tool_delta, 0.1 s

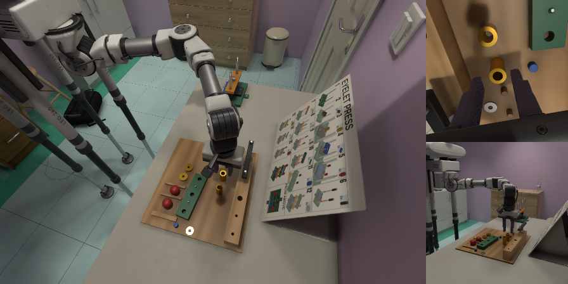R 7 564 298, 0 100 0, -96 0 27, 34. Base. Camera 639, -4 81 59, 100 5 0

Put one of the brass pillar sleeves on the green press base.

R500500503
